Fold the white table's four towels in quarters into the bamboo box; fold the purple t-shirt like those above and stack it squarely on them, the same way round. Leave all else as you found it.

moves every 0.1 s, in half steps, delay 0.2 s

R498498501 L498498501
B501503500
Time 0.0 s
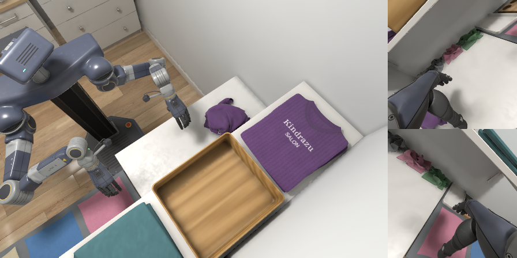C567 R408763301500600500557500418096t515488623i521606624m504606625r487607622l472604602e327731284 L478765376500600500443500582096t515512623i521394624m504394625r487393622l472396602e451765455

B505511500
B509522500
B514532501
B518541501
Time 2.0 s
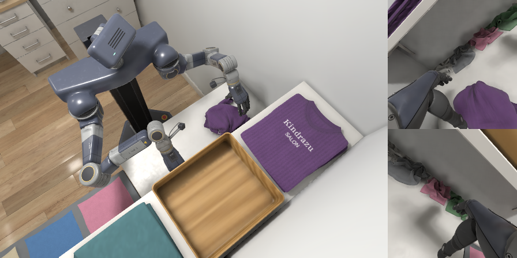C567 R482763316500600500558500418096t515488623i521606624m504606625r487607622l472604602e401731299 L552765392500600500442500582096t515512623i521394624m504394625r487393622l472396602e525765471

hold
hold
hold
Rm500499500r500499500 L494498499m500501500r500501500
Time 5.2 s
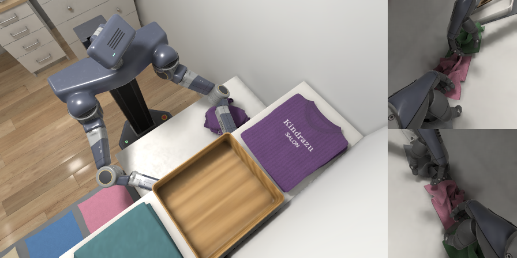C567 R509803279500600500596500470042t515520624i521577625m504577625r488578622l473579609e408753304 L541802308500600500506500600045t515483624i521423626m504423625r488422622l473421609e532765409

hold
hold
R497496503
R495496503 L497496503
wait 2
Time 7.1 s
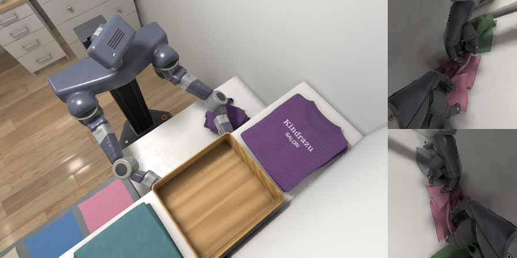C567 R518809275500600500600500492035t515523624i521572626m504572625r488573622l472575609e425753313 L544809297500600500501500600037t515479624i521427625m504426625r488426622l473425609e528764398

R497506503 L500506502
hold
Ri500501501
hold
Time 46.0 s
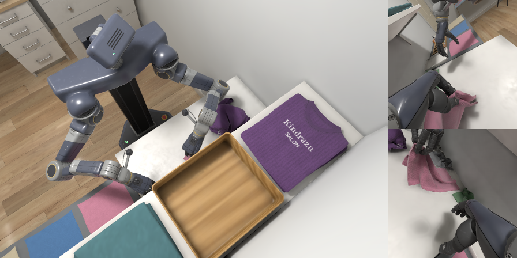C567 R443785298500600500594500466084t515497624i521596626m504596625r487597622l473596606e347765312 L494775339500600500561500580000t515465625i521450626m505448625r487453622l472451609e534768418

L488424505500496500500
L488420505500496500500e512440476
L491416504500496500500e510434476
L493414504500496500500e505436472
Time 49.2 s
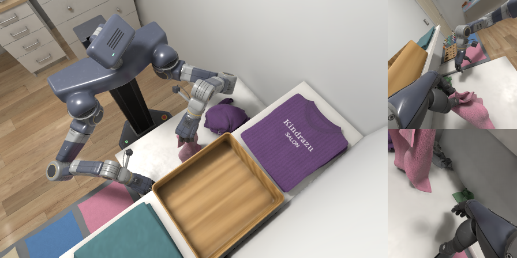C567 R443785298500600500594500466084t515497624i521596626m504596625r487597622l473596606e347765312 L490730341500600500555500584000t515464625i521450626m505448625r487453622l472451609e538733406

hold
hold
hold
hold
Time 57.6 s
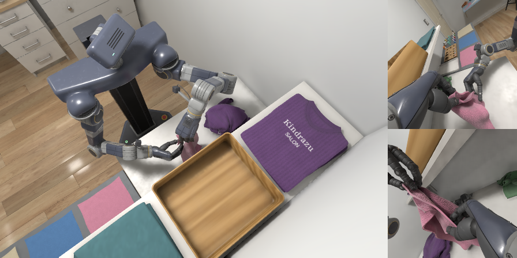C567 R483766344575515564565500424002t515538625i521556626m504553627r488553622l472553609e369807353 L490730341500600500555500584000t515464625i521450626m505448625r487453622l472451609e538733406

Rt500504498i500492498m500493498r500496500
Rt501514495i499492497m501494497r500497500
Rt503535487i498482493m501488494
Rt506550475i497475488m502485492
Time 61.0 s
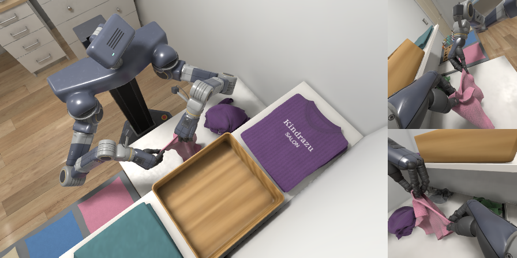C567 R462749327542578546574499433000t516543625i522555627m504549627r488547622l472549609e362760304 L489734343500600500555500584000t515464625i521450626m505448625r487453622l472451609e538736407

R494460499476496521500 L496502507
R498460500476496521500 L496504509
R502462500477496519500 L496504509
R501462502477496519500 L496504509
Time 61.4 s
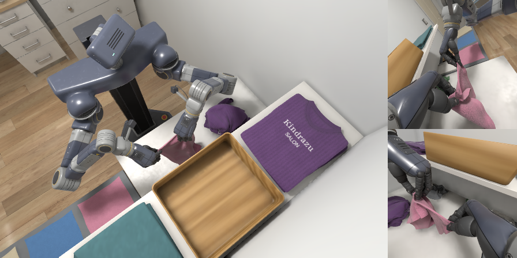C567 R460741326528591532576500435000t516543625i522555627m504549627r488547622l472549609e368740298 L488735344500600500555500584000t515464625i521450626m505448625r487453622l472451609e538737408

R501460502477496519500 L494506509
R501458502477496519500 L494506509
R502460500477496519500e539436508 L494504509
R502464500479496518500e548454508 L494504509
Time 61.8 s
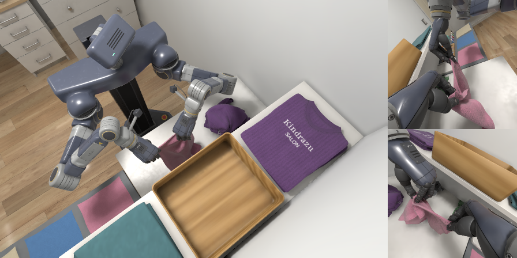C567 R460733325515597517578499437000t516544625i522555627m504549627r488547622l472549609e374727298 L487736345500600500555500584000t515464625i521449626m505448625r487453622l472451609e539738408

R500468500482496516500e550472506 L496506507
R498476500487498511500e538488503 L498506508
R497486497492500506500e524498502
R495492495495500503500e510502500
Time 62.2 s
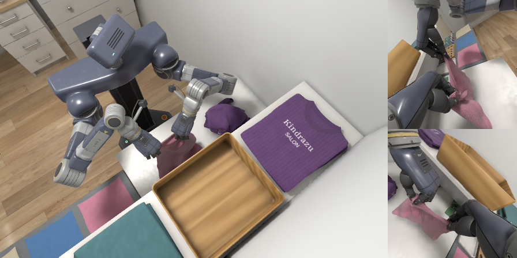C567 R461726326502600502580500440000t516544625i522556627m504549627r488547622l472549609e386715300 L485737346499600499555501584000t515464625i521449626m505448625r487453622l472451609e539738408

hold
R495496497
hold
hold
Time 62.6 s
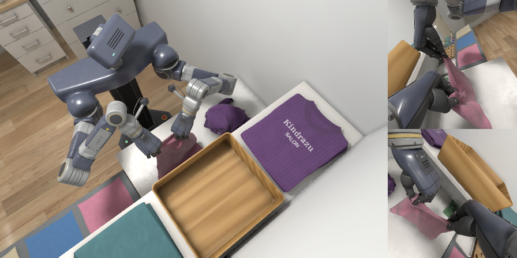C567 R461725326500600500580500440000t516544625i523556627m504549627r488547622l472549609e388715300 L485737346499600499555501584000t515464625i522449626m505448625r487453622l472451609e539738408

hold
hold
hold
hold
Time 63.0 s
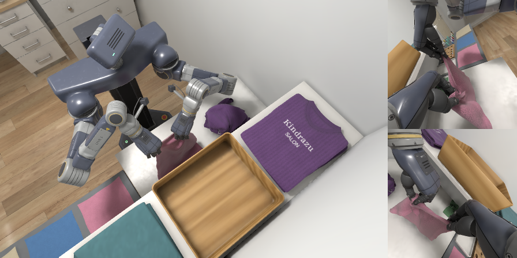C567 R461725326500600500580500440000t516544625i523556627m504549627r488547622l472549609e388715300 L485737346499600499555501584000t515464625i522449626m505448625r487453622l472451609e539738408

hold
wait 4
L503506505t506455474i497527486m500513493
L501506504t504465483i498519491m500509495r500497500l500497500
L497506503t501487495i499500499m500499499r500492500l499492500
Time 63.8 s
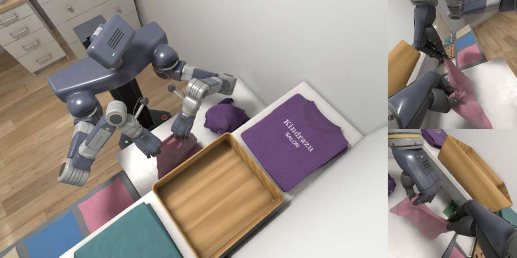C567 R461725326500600500580500440000t516544625i523556627m504549627r488547622l472549609e388715300 L485737346499600499555501584000t515464625i522449626m505448625r487453622l472451609e539738408

L496504501t500499499i500496499m501496500r500492500l499492500
L496502499t500509500i501486500m501488500r500484501l500488500
L496502499t500504500i500497498m501495500r500495500l500495500
L494500501t500511500i500490498m501489500r500491499l500491500
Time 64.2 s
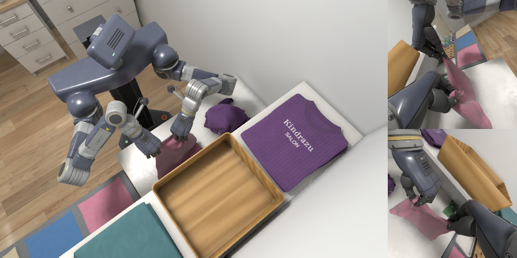C567 R461725325500600500580500440000t516544625i522556627m504549627r488547622l472549609e387715300 L484737346500600499555501584003t515462624i521443627m504444625r487446622l472445609e538738408

L494498501t500504500i500497499m500497500r500497499l501495500
Lt500510500i500490500m500490500r500490500l500490500
L498496500t500504500i500497501m500497500r500494500l501494500
Lt500510500i500491500m500490500r500489500l500488500
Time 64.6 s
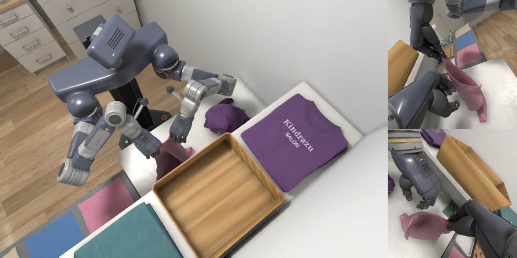C567 R461725325500600500580500440000t516544625i522556627m504549627r488547622l472549609e387715300 L483737345500600500555500584024t515472624i521433625m504434625r487435621l472434609e538738407

Li500494500
hold
hold
hold
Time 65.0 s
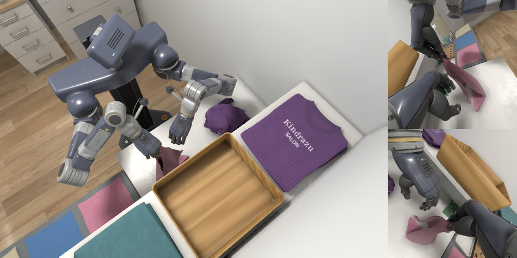C567 R461725325500600500580500440000t516544625i522556627m504549627r488547622l472549609e387715300 L483737345500600500555500584041t515481624i521425625m504425625r487425622l472422610e538737407

L499498504
L504494509
L511490515
L522482528e511492530
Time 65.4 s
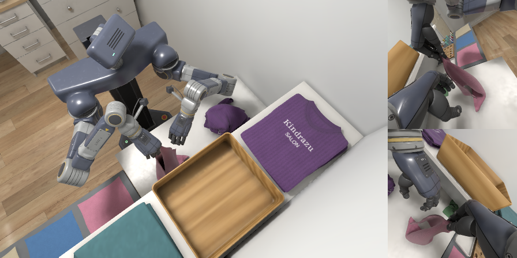C567 R461725325500600500580500440000t516544625i522556627m504549627r488547622l472549609e387715300 L483737345500600500555500584045t515483624i521424625m504423625r487423622l472421609e538737407

Re500500500 L530476538500500502500e516476553
L535482544502496507500e516488560
L535490544504490509500e514506553
L535498542507486514500e509512554
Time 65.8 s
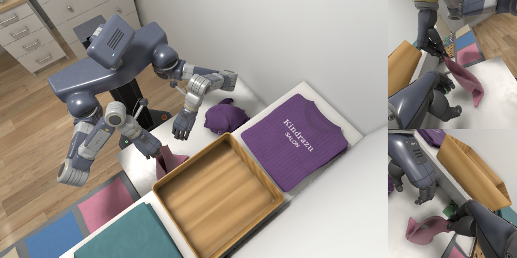C567 R461725325500600500580500440000t516544625i522556627m504549627r488547622l472549609e387715300 L489733352499600500554500584045t515483624i521424625m504423625r487423622l472421609e541735417

L534502539508482516500e509506566
L532504539508482518500e504512559
L527506540508482518500e502526552
L526510537508482518500
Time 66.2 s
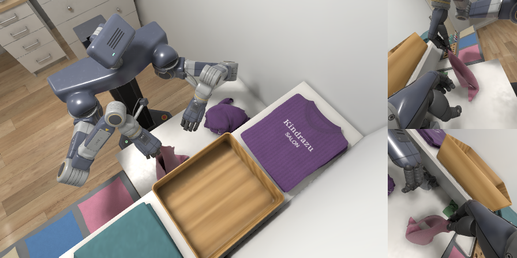C567 R461725325500600500580500440000t516544625i522556627m504549627r488547622l472549609e387715300 L497733361488599504544502590045t515483624i521424625m504423625r487423622l472421609e543737431

L524514535508482516500
L519520531510482517500
L516526529510482517500e492522550
L510528525506484516500e489514561
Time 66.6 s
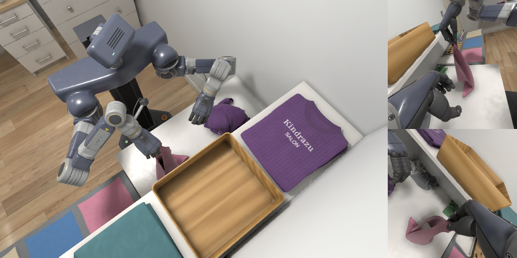C567 R461725325500600500580500440000t516544625i522556627m504549627r488547622l472549609e387715300 L502735369473596507531502595045t515483624i521424625m504423625r487423622l472421609e542745440

L507528520505486514500
L503522513504490509500
L501514506503496505500
L500506502501498502500
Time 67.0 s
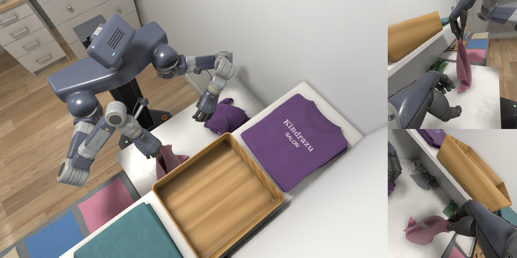C567 R461725325500600500580500440000t516544625i522556627m504549627r488547622l472549609e387715300 L504741374462592508520500598045t515483624i521424625m504423625r487423622l472421609e540748450

L498502501
hold
hold
hold
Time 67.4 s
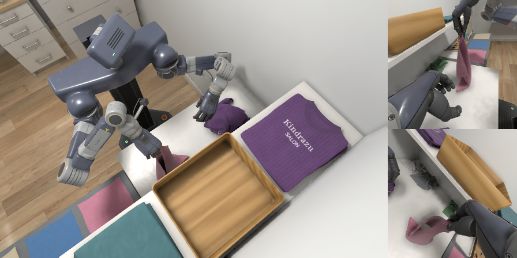C567 R461725325500600500580500440000t516544625i522556627m504549627r488547622l472549609e387715300 L504743374459591508518500598045t515483624i521424625m504423625r487423622l472421609e539751451

hold
hold
L496496499
hold
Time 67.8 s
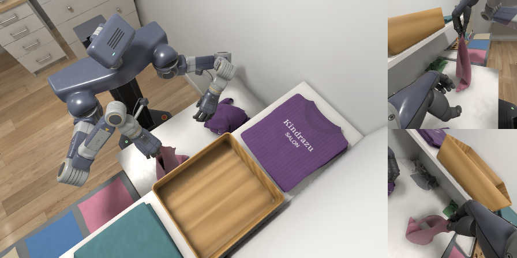C567 R461725325500600500580500440000t516544625i522556627m504549627r488547622l472549609e387715300 L504743375459591508518500598045t515483624i521424625m504423625r487423622l472421609e539751451

hold
L498500501
hold
hold
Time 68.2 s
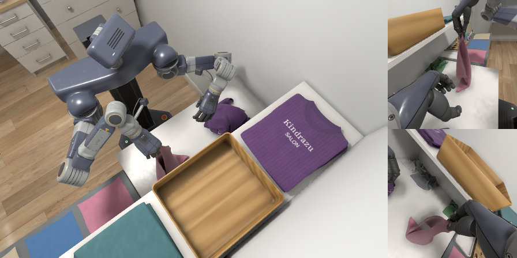C567 R461725325500600500580500440000t516544625i522556627m504549627r488547622l472549609e387715300 L504743374459591508518500598045t515483624i521424625m504423625r487423622l472421609e539750451

L498498501
R498492501e502494500 L498492501e500488500
R498478501e502480500 L498478501e500474500
R498462501e502466500 L498462501e500462498
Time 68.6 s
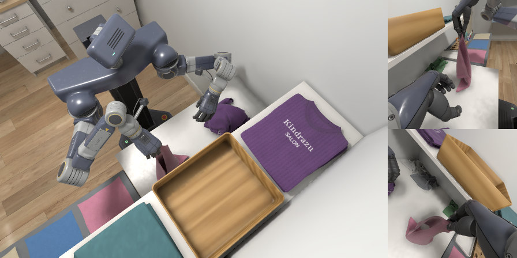C567 R461725325500600500580500440000t516544625i522556627m504549627r488547622l472549609e387715300 L504743374459591508518499598045t515483624i521424625m504423625r487423622l472421609e539749451

R496450501e502458500 L498450501e503454495
R496452501e502458500 L498452501e503454495
R498460501e502462500 L498460501e501460496
R498462501e500464500 L498462501e501464496
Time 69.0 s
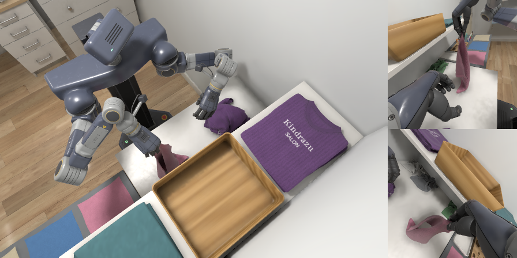C567 R461717325500600500580500440000t516544625i522556627m504549627r488547622l472549609e387708300 L504735374459591508518500598045t515483624i521424625m504423625r487423622l472421609e539742451

R498462501e500464500 L498464501e501464496
R498464501e500466498 L498464501e500464498
R498464501e500464498 L496462501e500462498
R498462501e500462500 L496462501e500460498
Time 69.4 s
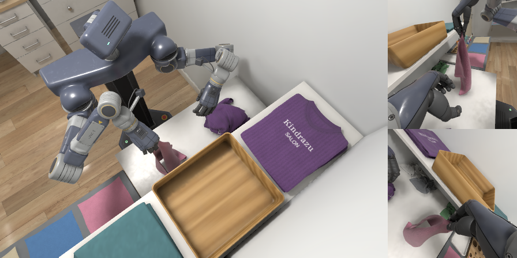C567 R461707325500600500580500440000t516544625i522556627m504549627r488547622l472549609e388698300 L504725374459591508518499598045t515483624i521424625m504423625r487423622l472421609e539732451

R496466501e498468500 L498468501e500466498
R496480499e497478497 L498480501e498478501
hold
hold
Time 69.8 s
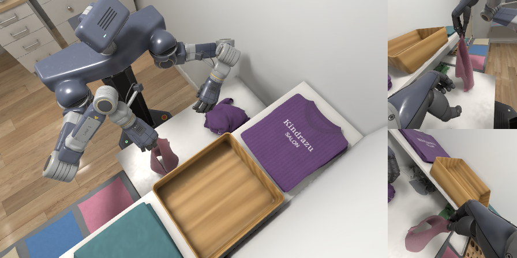C567 R461700325500600500580500440000t516544625i522556627m504549627r488547622l472549609e387691300 L504718374459591508518499598045t515483624i521424625m504423625r487423622l472421609e539725451

hold
hold
hold
R497498503 L498498501
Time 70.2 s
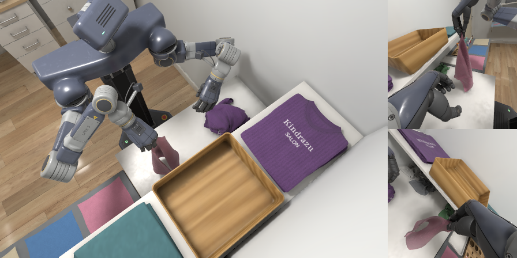C567 R461700325500600500580500440000t516544625i522556627m504549627r488547622l472549609e387691300 L504718374459591508518499598045t515483624i521424625m504423625r487423622l472421609e539725451

hold
R498498501
hold
hold
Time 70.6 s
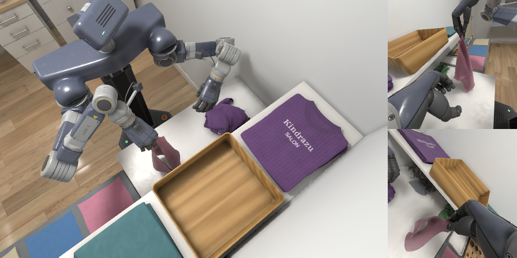C567 R461700325500600500580500440000t516544625i522556627m504549627r488547622l472549609e387691300 L504718374459591508518500598045t515483624i521424625m504423625r487423622l472421609e539725451

hold
hold
hold
hold
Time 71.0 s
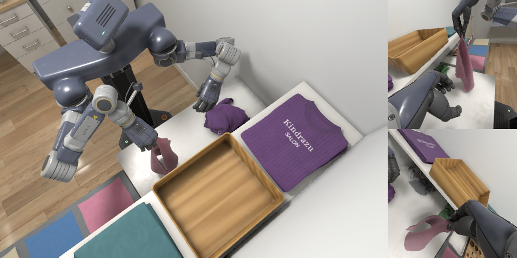C567 R461700325500600500580500440000t516544625i522556627m504549627r488547622l472549609e387691300 L504718374459591508518500598045t515483624i521424625m504423625r487423622l472421609e539725451

hold
hold
hold
hold
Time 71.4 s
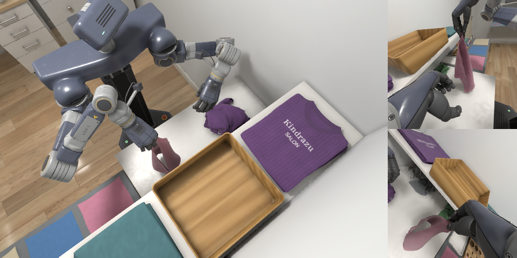C567 R461700325500600500580500440000t516544625i522556627m504549627r488547622l472549609e387691300 L504718374459591508518500598045t515483624i521424625m504423625r487423622l472421609e539725451

hold
hold
hold
hold
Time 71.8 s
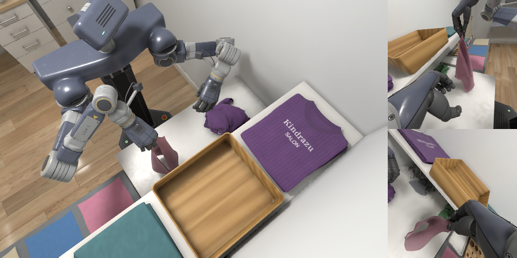C567 R461700325500600500580500440000t516544625i522556627m504549627r488547622l472549609e387691300 L504718374459591508518500598045t515483624i521424625m504423625r487423622l472421609e539725451

hold
hold
hold
hold
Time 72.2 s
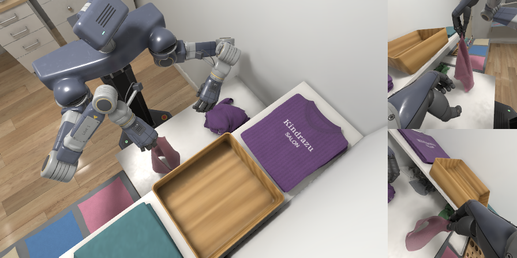C567 R461700325500600500580500440000t516544625i522556627m504549627r488547622l472549609e387691300 L504718374459591508518500598045t515483624i521424625m504423625r487423622l472421609e539725451

hold
hold
hold
hold
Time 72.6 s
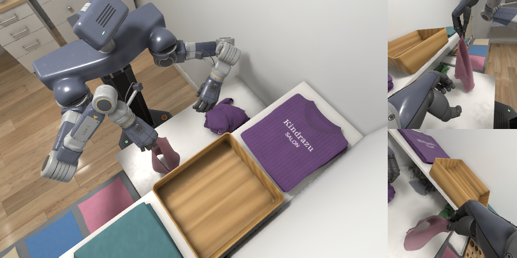C567 R461700325500600500580500440000t516544625i522556627m504549627r488547622l472549609e387691300 L504718374459591508518500598045t515483624i521424625m504423625r487423622l472421609e539725451

hold
hold
hold
hold
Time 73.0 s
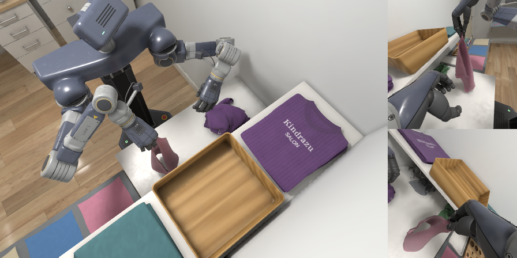C567 R461700325500600500580500440000t516544625i522556627m504549627r488547622l472549609e387691300 L504718374459591508518500598045t515483624i521424625m504423625r487423622l472421609e539725451

hold
hold
hold
hold
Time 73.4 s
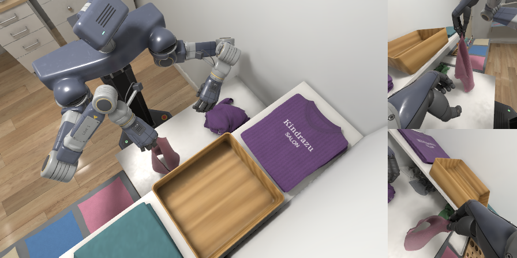C567 R461700325500600500580500440000t516544625i522556627m504549627r488547622l472549609e387691300 L504718374459591508518500598045t515483624i521424625m504423625r487423622l472421609e539725451

hold
hold
hold
hold
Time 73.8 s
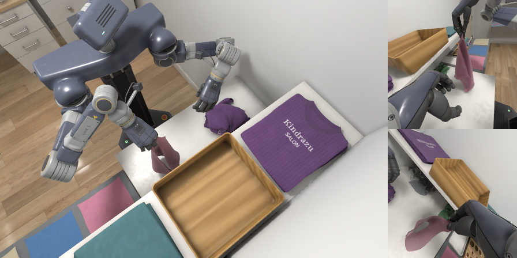C567 R461700325500600500580500440000t516544625i522556627m504549627r488547622l472549609e387690300 L504718374459591508518500598045t515483624i521424625m504423625r487423622l472421609e539725451

hold
hold
hold
hold
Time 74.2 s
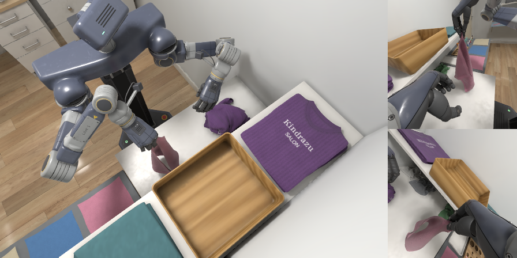C567 R461700325500600500580500440000t516544625i522556627m504549627r488547622l472549609e387690300 L504718374459591508518500598045t515483624i521424625m504423625r487423622l472421609e539725451

hold
hold
hold
hold
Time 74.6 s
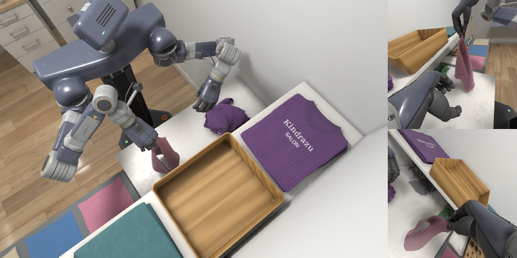C567 R461700325500600500580500440000t516544625i522556627m504549627r488547622l472549609e387690300 L504718374459591508518500598045t515483624i521424625m504423625r487423622l472421609e539725451

hold
hold
hold
hold
